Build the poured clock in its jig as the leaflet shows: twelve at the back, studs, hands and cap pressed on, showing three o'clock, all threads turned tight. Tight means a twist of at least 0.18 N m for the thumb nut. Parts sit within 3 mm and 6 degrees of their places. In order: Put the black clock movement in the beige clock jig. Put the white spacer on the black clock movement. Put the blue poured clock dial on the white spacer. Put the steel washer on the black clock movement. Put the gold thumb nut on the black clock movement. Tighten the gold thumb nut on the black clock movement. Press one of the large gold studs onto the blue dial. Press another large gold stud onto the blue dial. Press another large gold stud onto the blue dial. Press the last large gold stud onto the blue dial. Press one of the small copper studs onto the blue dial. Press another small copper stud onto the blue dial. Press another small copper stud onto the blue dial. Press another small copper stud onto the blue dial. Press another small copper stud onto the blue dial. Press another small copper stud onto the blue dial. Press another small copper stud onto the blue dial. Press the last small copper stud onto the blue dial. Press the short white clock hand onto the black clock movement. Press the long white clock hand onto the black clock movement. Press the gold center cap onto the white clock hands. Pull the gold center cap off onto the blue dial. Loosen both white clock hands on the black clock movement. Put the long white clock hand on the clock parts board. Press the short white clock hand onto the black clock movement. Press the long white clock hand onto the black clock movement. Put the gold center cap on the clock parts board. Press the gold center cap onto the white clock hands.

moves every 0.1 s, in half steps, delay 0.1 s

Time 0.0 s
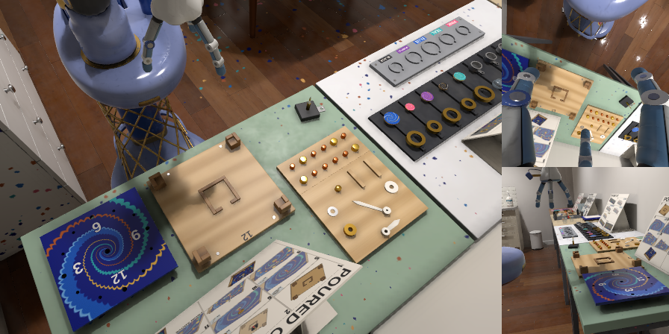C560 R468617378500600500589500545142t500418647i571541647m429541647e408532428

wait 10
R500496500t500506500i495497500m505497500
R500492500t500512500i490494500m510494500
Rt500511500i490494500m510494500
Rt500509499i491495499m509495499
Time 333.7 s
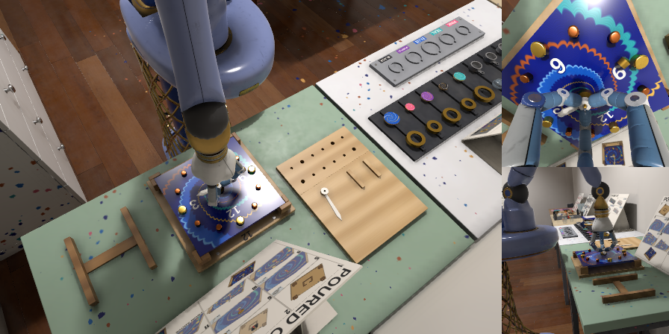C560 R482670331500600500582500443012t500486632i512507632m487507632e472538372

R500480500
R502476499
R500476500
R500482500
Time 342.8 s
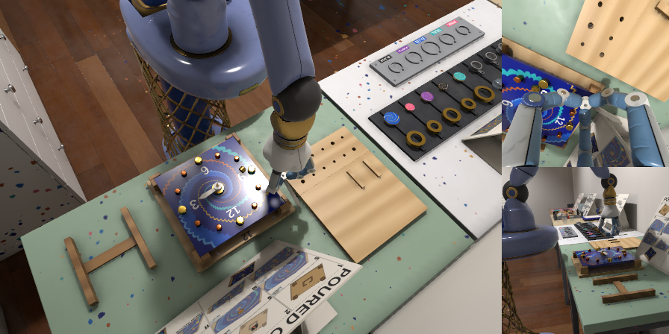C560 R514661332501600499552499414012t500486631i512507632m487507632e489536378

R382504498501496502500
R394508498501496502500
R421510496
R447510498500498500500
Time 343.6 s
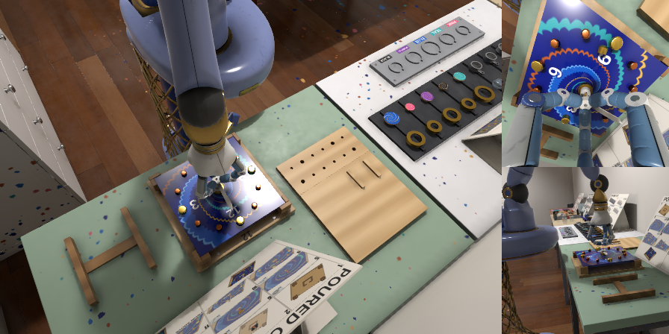C560 R481664331501600500556499417012t500486631i512507632m487507632e472534377

hold
hold
hold
R500502500500490500500
R499506498500482500500
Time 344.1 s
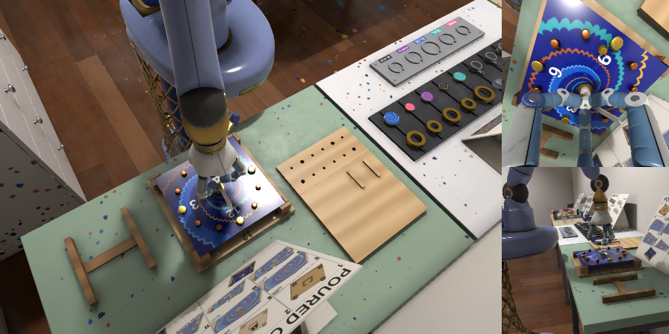C560 R481663331500600500556500417012t500486631i512507632m487507632e473534377

R499512498500486500500
R500516500
R501516502
R500512500
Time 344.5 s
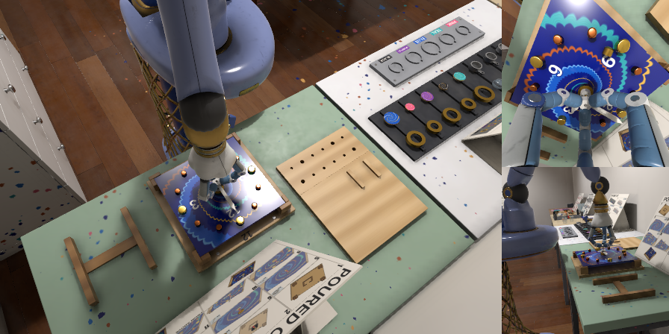C560 R481666331500600500563500422012t500486631i512507632m487507632e472535375

R500508500
hold
hold
R500498500
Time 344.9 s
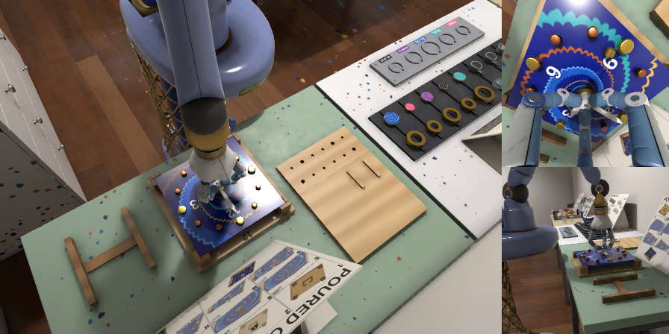C560 R481668331500600500563500422012t500486631i512507632m487507632e472536374

R500500500
R500508500
R500516500
R500516500
R500518500
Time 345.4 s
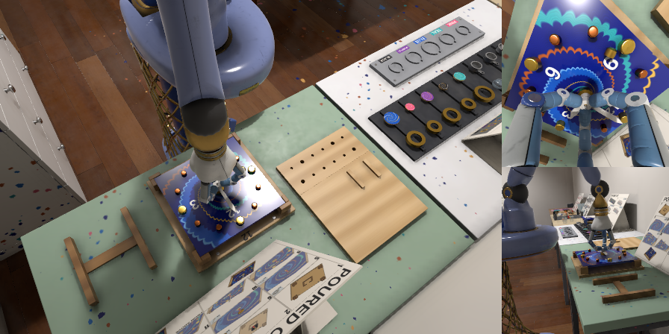C560 R481669331500600500563500422012t500486631i512507631m487507631e473537373

hold
Rt500510494i485492489m515492489
R500508500t500504498i494497497m506497497
R500502500t500499500i500500501m500500501
R500500500i501501500m499501500
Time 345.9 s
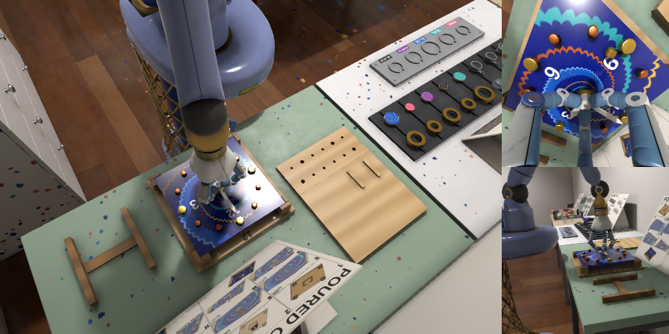C560 R481669331500600500563500422012t500486631i512507631m487506631e473537373

Rt500498500i502501500m498501500
Rt500498500m498501500
R500500500t500495500i505503500m496503500
Rt500494501m496503501
Rt500496501i504502501
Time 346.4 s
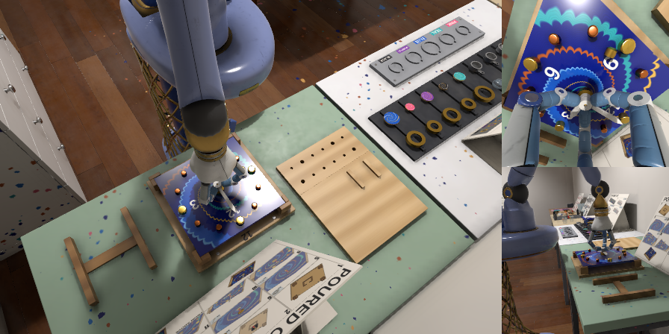C560 R481669331500600500563500422019t500482631i515509631m485508632e473537373

R500496500t500498501i502501501m498502501
R500478500
R498458501
R499450503
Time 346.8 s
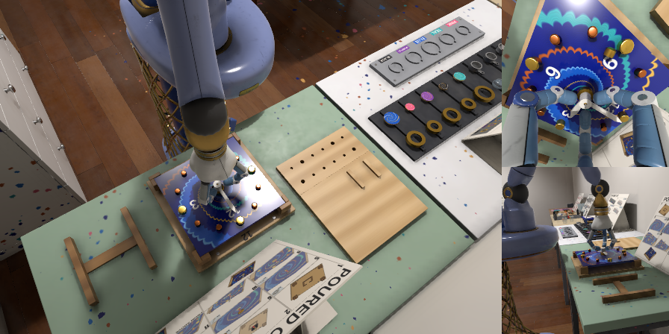C560 R481667331500600500563500422027t500478632i518511632m482511632e472536374

R500454500
R502472499
hold
hold
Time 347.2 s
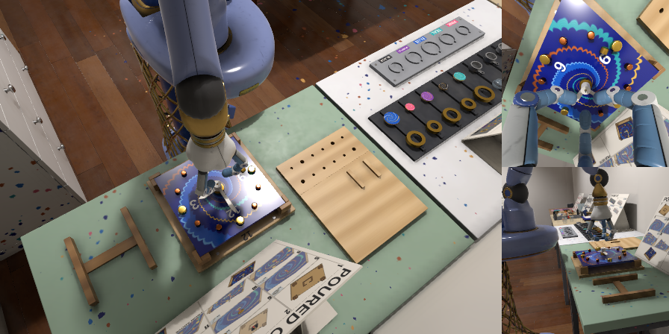C560 R481658331500600500563500422027t500478632i519511632m481511633e471531381

hold
Rt500500501
Rt500493506i507504506m494504506
Rt500477514i523513515m478513515
Rt500456515i538522515m462522515
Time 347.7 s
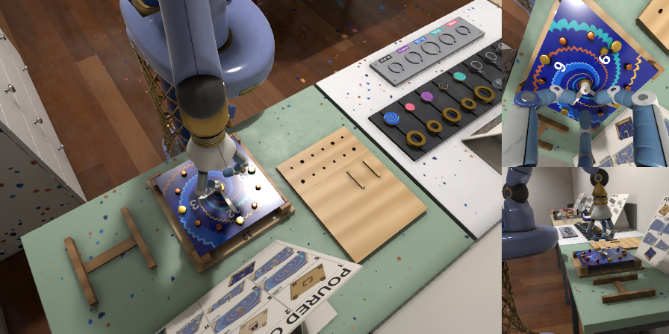C560 R481658331500600500563500422034t500474636i522513636m478513636e471532380

Rt500452508i544525508m456525508
Rt500465501i530517501m470517501
Rt500480497i518510497m482510497
Ri507504498
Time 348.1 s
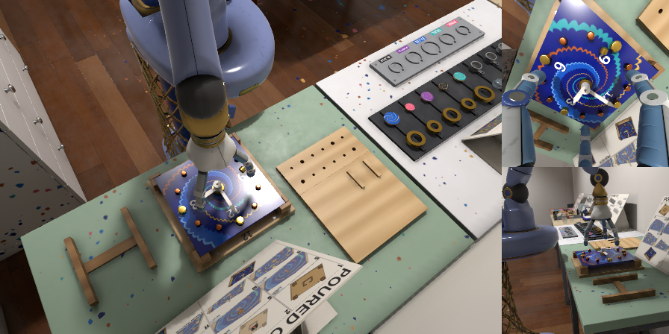C560 R481658331500600500563500422131t500426648i564537648m436537649e472532380

Rt500496499
Rt500499500
hold
Rt500506500i497499500m502499500
R501500502500498500500t500512500i492496500m507496500
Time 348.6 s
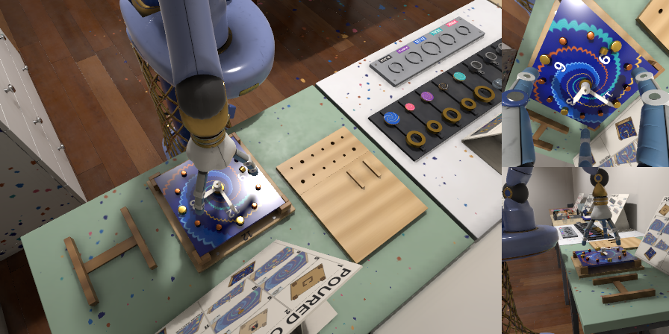C560 R481658331500600500563500422142t500418646i571541647m430541647e472532380

R503500503500496500500t500512500i490494500m510494500
R506498505500494500500t500510500i490494500m510494500
R508498506500492500500t500507500i490494500m510495500
R509500508500492500500t500505500i490494500m510494500
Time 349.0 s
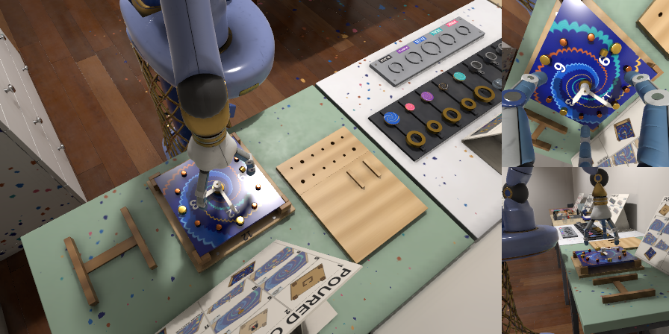C560 R482658331500600500565500424123t500431647i561535647m440535647e472531381

R509500510500490500500t500505500i490494500m510494500
R510500512500488500500t500505500i490494500m510494500
R512500511500488500500t500507500i490494500m510494500
R512500511500488500500t500508500i490494500m510494500
